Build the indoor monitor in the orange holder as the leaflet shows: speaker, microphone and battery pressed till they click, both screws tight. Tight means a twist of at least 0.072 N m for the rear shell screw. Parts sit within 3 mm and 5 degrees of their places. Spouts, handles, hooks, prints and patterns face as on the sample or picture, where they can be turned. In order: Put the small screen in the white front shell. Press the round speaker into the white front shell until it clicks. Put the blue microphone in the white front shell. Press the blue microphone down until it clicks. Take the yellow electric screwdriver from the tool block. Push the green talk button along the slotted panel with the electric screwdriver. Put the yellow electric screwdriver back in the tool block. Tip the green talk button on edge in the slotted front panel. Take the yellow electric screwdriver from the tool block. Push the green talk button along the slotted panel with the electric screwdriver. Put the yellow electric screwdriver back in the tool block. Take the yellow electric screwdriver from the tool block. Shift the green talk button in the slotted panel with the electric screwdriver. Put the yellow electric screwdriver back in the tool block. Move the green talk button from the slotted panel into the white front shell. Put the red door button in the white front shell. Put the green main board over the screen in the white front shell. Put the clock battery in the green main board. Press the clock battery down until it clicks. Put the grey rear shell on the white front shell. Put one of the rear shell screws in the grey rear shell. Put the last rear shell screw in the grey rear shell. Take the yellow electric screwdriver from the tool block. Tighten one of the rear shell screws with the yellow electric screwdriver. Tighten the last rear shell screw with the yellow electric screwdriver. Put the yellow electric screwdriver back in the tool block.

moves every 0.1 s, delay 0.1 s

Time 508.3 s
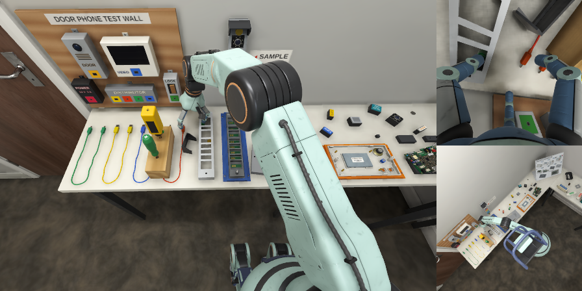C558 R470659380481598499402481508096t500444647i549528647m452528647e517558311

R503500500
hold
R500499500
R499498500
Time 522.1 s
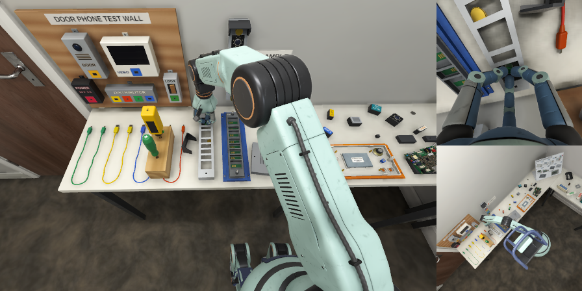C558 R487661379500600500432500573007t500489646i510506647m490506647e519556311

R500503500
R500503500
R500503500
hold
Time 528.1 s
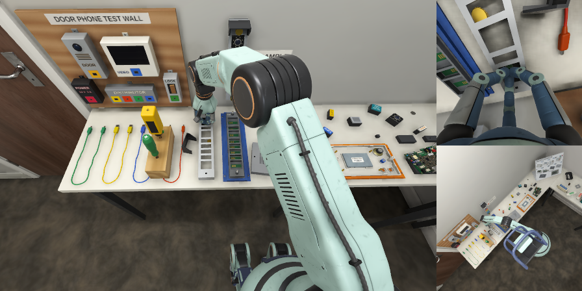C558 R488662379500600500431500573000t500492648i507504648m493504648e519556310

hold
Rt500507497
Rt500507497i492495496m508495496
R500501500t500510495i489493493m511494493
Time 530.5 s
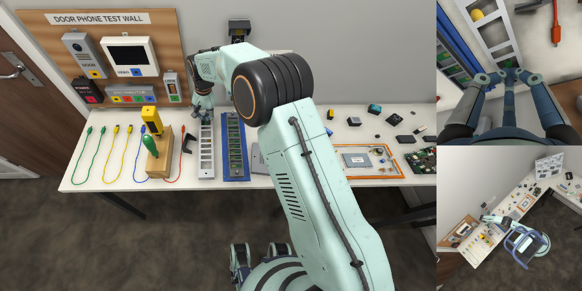C558 R487657380500600500436500577000t500494647i506504647m494504647e520554310

Rt500510495i488493493m512493493
Rt500505498i494497497m505497497
Rt500504498
Ri495497497m504497497
hold
Rt500505497i494497496
R500501500m506496497
R500504499500498500500
R501506497500495500500
R501508497500495500500
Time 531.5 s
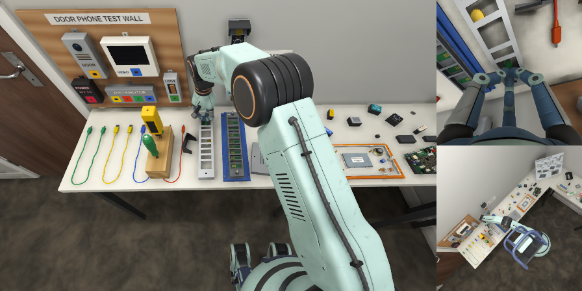C558 R487658379500600500434500575000t500493647i506504647m493504647e519555310

R500508499
R500507500
R500505500m505496497
R500504500
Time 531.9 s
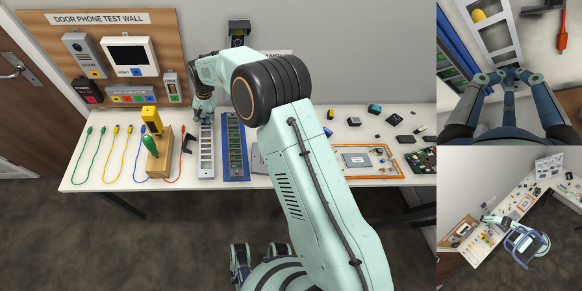C558 R487662379500600500431500573000t500493647i506504647m493504647e519556310

Rt500506496i492496495m508495495
R500504500t500510494i487492492m513492492
Rt500513493i484491490m516491490
hold
Ri484491490
R499504500t500513494i484490490
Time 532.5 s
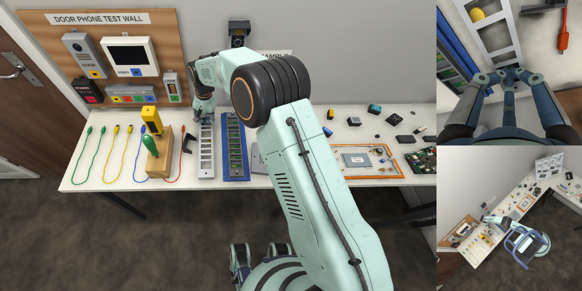C558 R487662379500600500432500573000t500494646i506504647m494504647e519556311

R499504501
hold
R500504500
hold
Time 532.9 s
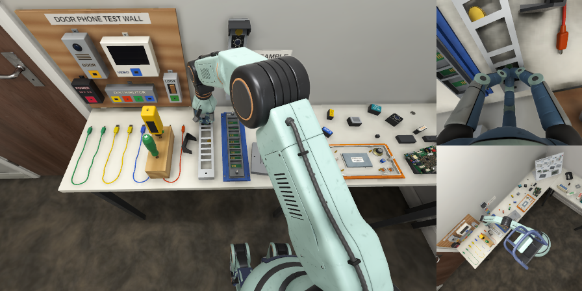C558 R487662379500600500432500573000t500495647i506504647m494504647e519556311

R500503500
R500501500
R500500500
R500497500
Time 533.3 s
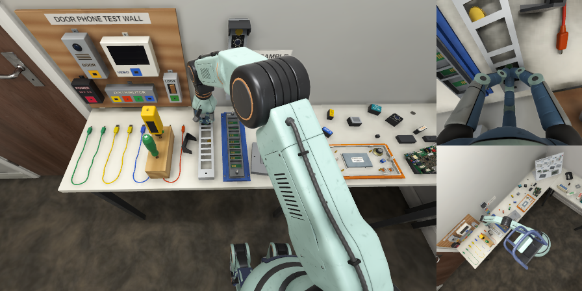C558 R487662379500600500432500573000t500494647i506504647m494504647e519556311

R500493500500502500500t500511494i486491491m514491491
R500490501500507501500i485491491
R500489502500510501500t500513493i484490490m516490490
R500493502500507500500i484490489
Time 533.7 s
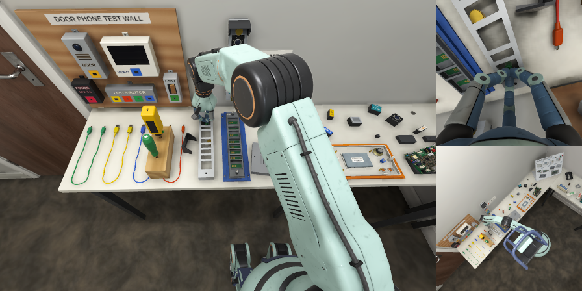C558 R487658380500600500438500578000t500494647i505504648m494504647e520554310

Rt500512493m515491490
R500501500500501500500i485491490
Rm515491490
Rt500507497i492494495m508495495
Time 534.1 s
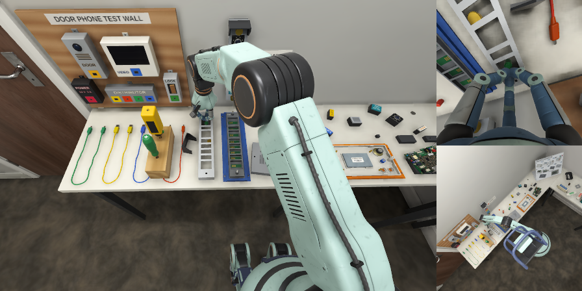C558 R487657380500600500440500580000t500494647i505504648m494504647e520554310

Rt500504498i494496497m506497497
Rm505497497
Ri494497497
hold
hold
Ri494496496
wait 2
R500497500500501500500t500504497i494497496
R500492500500502500500
R500490499501509501500i494497497
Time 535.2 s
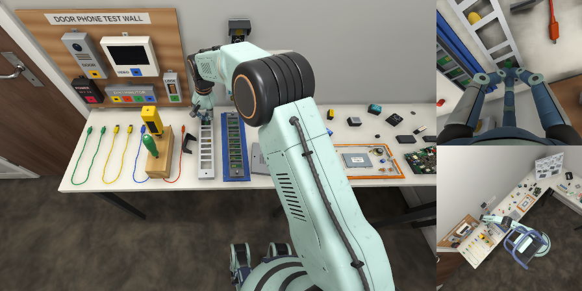C558 R487656380500600500441500581000t500493647i506504647m493504648e520553309

R501490499502519502500
R501492499502527504500t500499499i499500498m501500498
R502496498501530505500t500482502i515509501m486509501
R502499499501531505500t500465500i530518500m470517500
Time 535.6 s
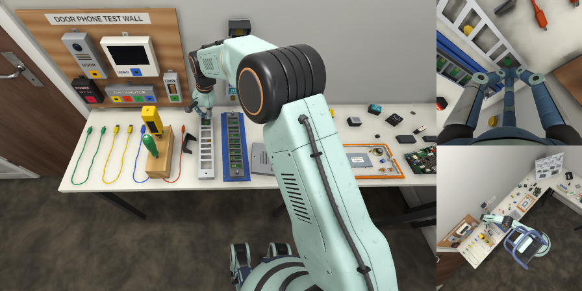C558 R487653379496600504474495596006t500488647i509506647m491506647e522549307

R502500499501531505500t500465500i532518500m468518500
R501500499501530505500
R501500498501531506500t500491499
R502500498500531506500m496502499
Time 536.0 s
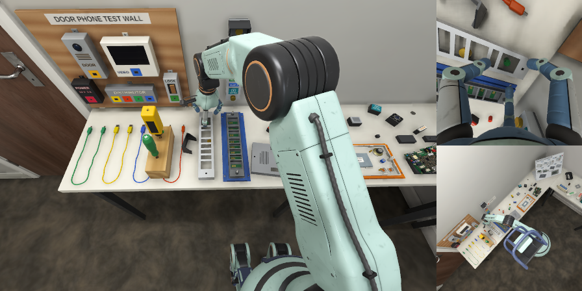C558 R488653379491599509521494598075t500454647i539523647m461523647e524545306

R502499499500530506500
R502500499499531507500t500501500i500499500m500500499
R501500498499530507500
R501500498498530508500
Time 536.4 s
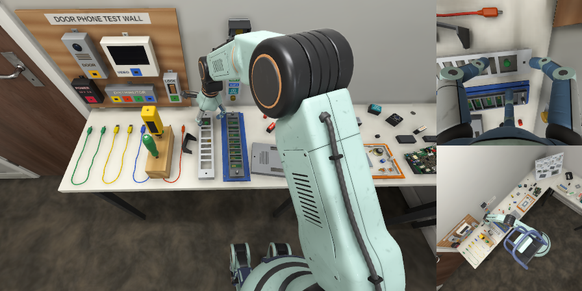C558 R488653378486598513563498578076t500454647i540523647m460523646e526542304

R501500498498530508500m500500501
R502502499498530508500
R502503499498529508500
R501505499498523507500
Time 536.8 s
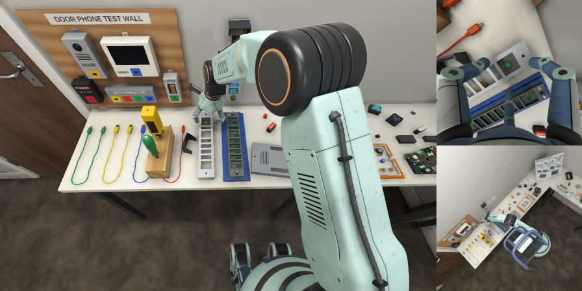C558 R489653378482597517588508547076t500454647i540523647m460523647e527540303

R501508499499514505500
R500507500499506502500
R500503500
R500500500500500500500
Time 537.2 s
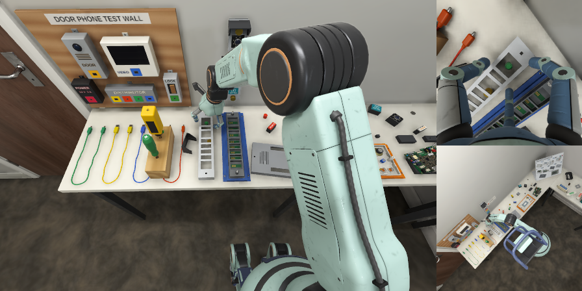C558 R489656378480596519594514530076t500454647i540523647m460523647e527540303

hold
hold
R500503499502500502500
R500505498504500505500
R501508497507499508500
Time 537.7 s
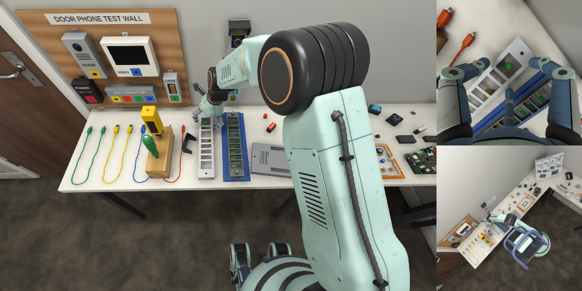C558 R489657377477595522594516530076t500454647i540523647m460523647e528539303

R502510497509499510500
R502509498508500508500
R501505500505501504500
R500502500502500502500
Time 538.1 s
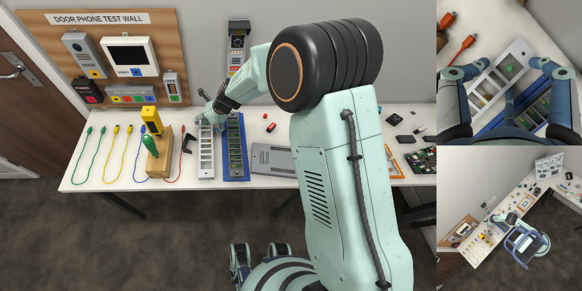C558 R489660377467589532592523532076t500454647i540523647m460523647e530539303

R500501500
hold
hold
Rt500506500i495497500m505497500
Rt500512500i489494500m510494500
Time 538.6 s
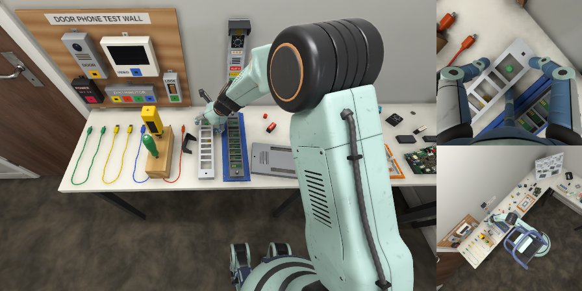C558 R489660377466588532592523533076t500454647i540523647m460523647e531539303

Rt500512500i489494500m507496500
Rt500513499i489494499m499500499
Rt500513500i488494500
Rt500512500i489494500
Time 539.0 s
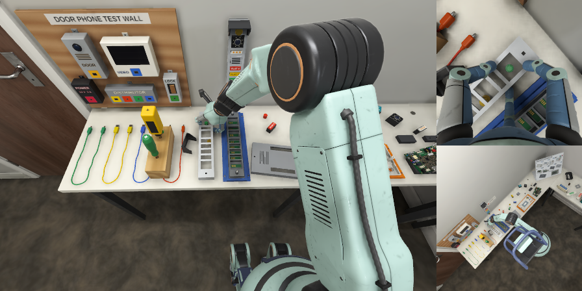C558 R489660377466589532592523533054t500470647i528516647m462522647e531539303

Rt500511500i489494500
Rt500500499i498499499m504497500
Rt500500498i497498497m508495499
Rm508495499
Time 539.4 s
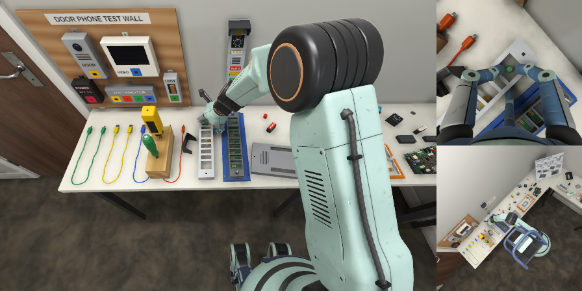C558 R489660377466588532592523533041t500479646i518511646m462523647e531539303

Rt500505499i495497498m510494499
Ri497498499m509494498
hold
Rt500502500i498499500
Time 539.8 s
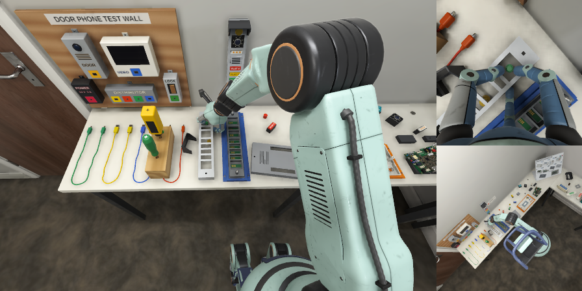C558 R489660377466589532592523533033t500483645i514508644m466521646e531539303

Rm508494499
hold
hold
hold
hold
Rm507494498
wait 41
R497500501499500499500m506494499
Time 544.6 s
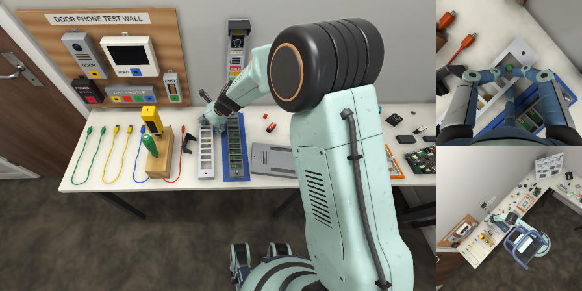C558 R489660376466589532592523533030t500484645i513507644m467521646e531539303

R496501502497500497500t500499500i501500500m505495499
R496502502495500495500i502501500
R497503502495500494500i502501501m505495499
R497503502495501494500t500499500m504494499
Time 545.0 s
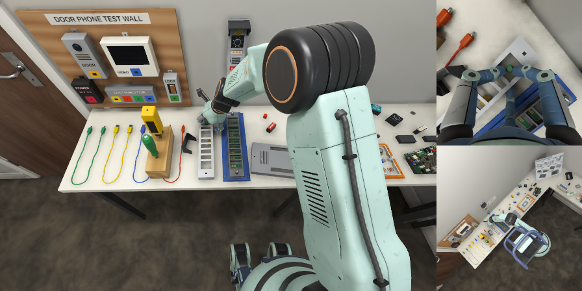C558 R489661377471592527593520532032t500484645i514508644m467522647e529540304

R498502502496501495500m504495499
R498502502
hold
hold
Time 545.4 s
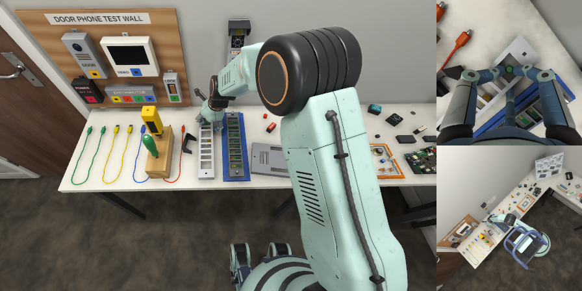C558 R489662377477595523594516531033t500483645i515508645m467522646e527542305

hold
hold
hold
Rm504495499
hold
Ri501500500
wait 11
R498501500497500498500i499500499m505495499
R498502501495500495500t500501500i498499499
R498503502494500494500m505494499
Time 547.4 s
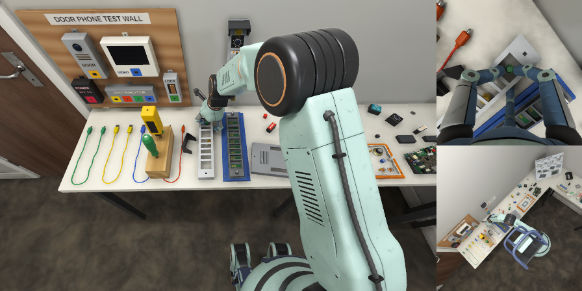C558 R489662377480596519594514530032t500483645i515508644m467522646e526544306

R498502501494500494500m505494499
R499502501494500494500
R499502501495500494500
R499501501497501496500
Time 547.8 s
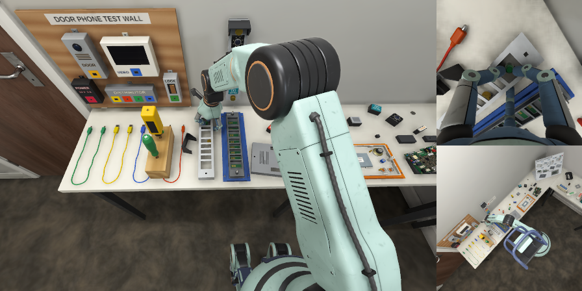C558 R489663377489599510595508530030t500484645i514508644m468520646e524548308

Rt500501500i499500500m505495499
hold
R499500500500500500500
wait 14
R499501500
hold
R498501501499500499500
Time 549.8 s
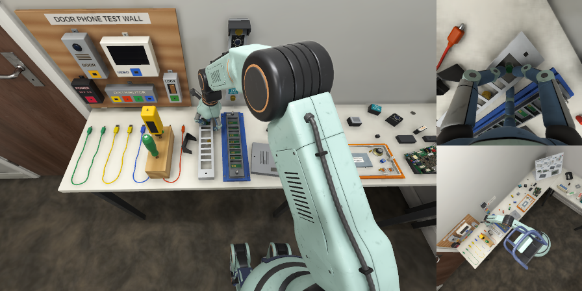C558 R489663377490599510595507529029t500485645i513507644m469520646e523549308

R498502501
hold
R499502500
hold
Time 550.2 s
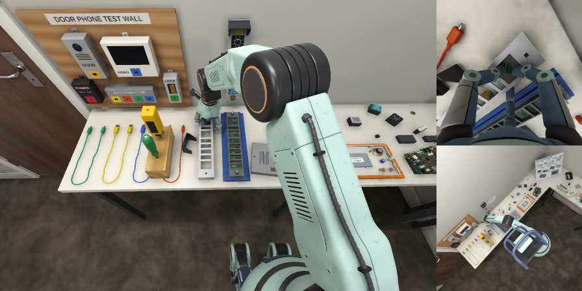C558 R489664378491599509595506529029t500485645i513507644m469520646e523550308

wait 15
R499502501
R499503501
hold
hold
R498504501
hold
hold
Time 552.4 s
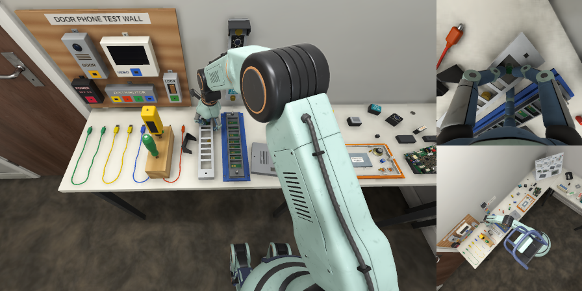C558 R488664378491599509595506529028t500485645i512507644m469521646e522550309

hold
Ri501500501
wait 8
Rm504494499
hold
hold
R498504501
hold
hold
hold
R497504501
hold
hold
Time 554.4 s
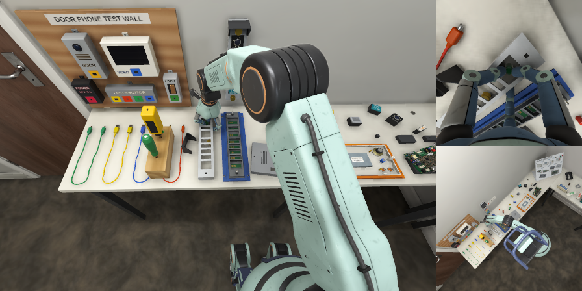C558 R488664378491599509595506529028t500485645i511507644m468521646e522550309

Ri502499501
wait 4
R498503501i503500501
hold
Rt500501500m504493499
R498502501
hold
hold
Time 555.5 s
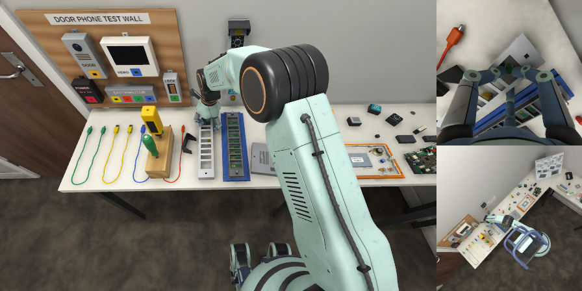C558 R488664378491599509595506529028t500485645i512507644m468521646e522550309

hold
hold
Rt500501499i501499500m506492499
hold
Rt500502499
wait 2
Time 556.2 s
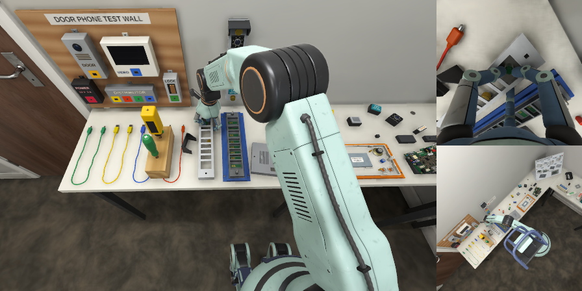C558 R488664378491599509595506529028t500485644i512507644m468521646e522550309

hold
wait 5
Rt499501500
Rt499501500
hold
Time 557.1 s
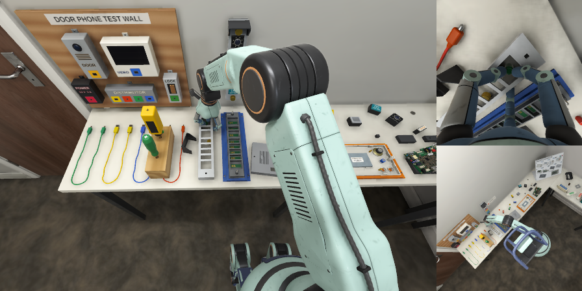C558 R488664378491599509595506529028t500485645i512507644m468521646e522550309

Rt499501499
Rt499501499
hold
Rt499501500
R498501501
R499500500
R499499500
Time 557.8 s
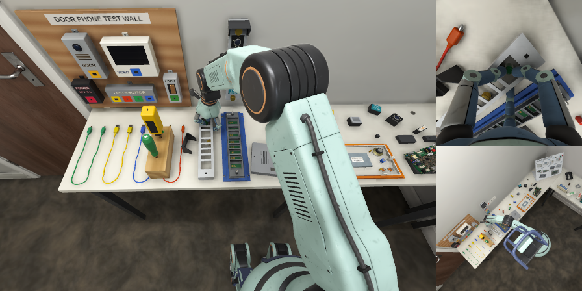C558 R488664378491599509595506529028t500486645i512507644m468521646e522550308

R498498501
Ri498499499m507493498
R499499500m507493498
R499499500
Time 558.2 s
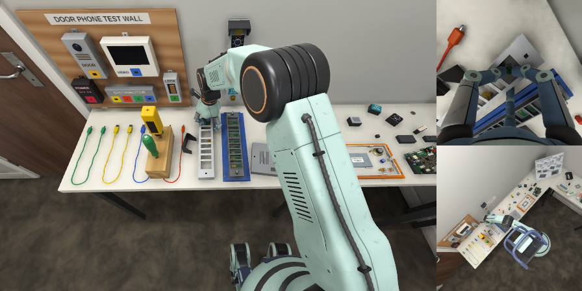C558 R488663378491599509595506529028t500486644i512506644m468521647e523550308

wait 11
R499498500
hold
R498498500
hold
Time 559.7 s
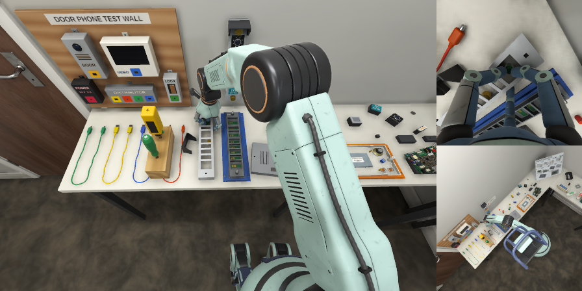C558 R488663378491599509595506529028t500486644i511507644m468522647e523549308

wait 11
Ri500501501
Rt500499500i501501501m506493498
hold
hold
Rm505493498
Ri501500500
hold
hold
hold
hold
R500499500
hold
R500500501
R500501501
hold
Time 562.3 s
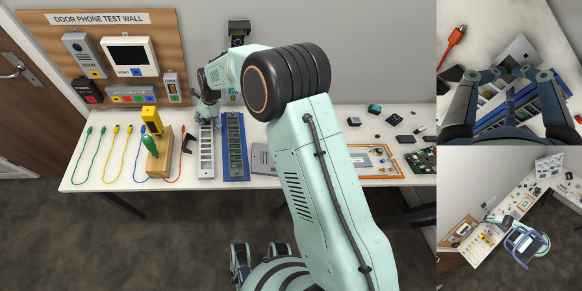C558 R488663378491599509595506529029t500485644i512507644m468521646e523549308

R499501500
R499502500m505495499
R499502500
R499502500
hold
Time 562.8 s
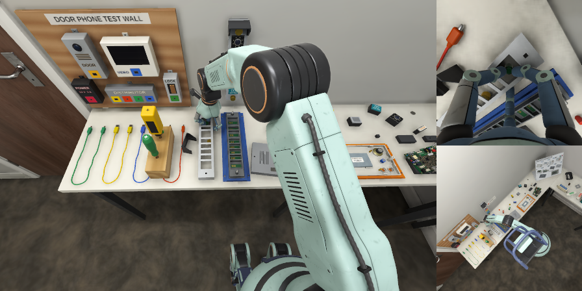C558 R489664378491599509595506529028t500485644i512507644m469520646e523550308

R499503501
hold
R499503500
R499504500i501501501
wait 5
Rt500501500i499500500m506493499
Rt500502499i498499499m507493498
